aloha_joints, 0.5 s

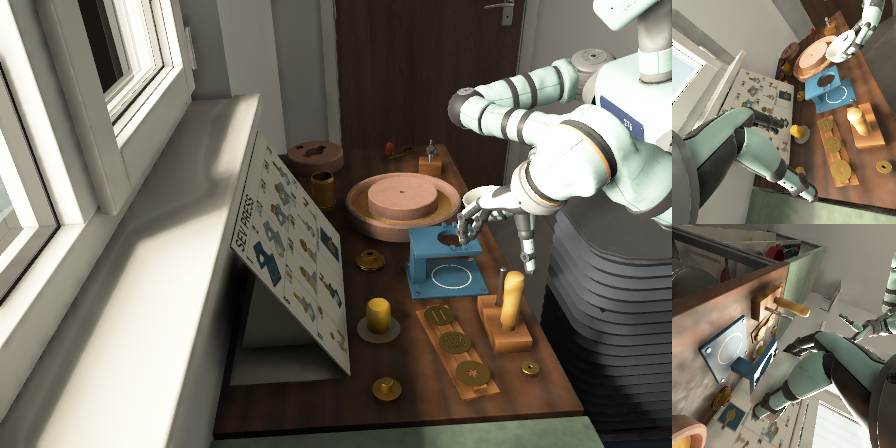R joints 97 18 -73 124 52 -113 50, 437 135 137, 86 -10 -50, 11 99 0, 73, tips 13 -5 105, 18 79 105, 4 83 105. L joints 67 91 -20 73 154 -114 -8, 531 455 251, 0 0 -100, -58 82 0, 81, tips 13 10 103, 18 -89 104, 3 -90 105. Torso joints 129. Base. Camera 735 1044 661, 1 -86 -52, -100 2 -5
[1.162, 1.594, -0.343, 1.276, 2.695, -1.992, -0.138, 1.00, 0.013, 0.010, 0.103, 0.018, -0.089, 0.104, 0.003, -0.090, 0.105, 1.693, 0.312, -1.268, 2.156, 0.913, -1.965, 0.881, 0.91, 0.013, -0.005, 0.105, 0.018, 0.079, 0.105, 0.004, 0.083, 0.105, 0.129, 0.000, 0.000, 0.000]

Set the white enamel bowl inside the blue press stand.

[1.168, 1.595, -0.344, 1.276, 2.697, -1.995, -0.134, 1.00, 0.013, 0.010, 0.103, 0.018, -0.089, 0.104, 0.003, -0.090, 0.105, 1.635, 0.191, -1.455, 1.996, 0.632, -1.711, 0.827, 0.72, 0.012, 0.008, 0.107, 0.018, 0.070, 0.107, 0.004, 0.076, 0.105, 0.128, 0.000, 0.000, 0.000]
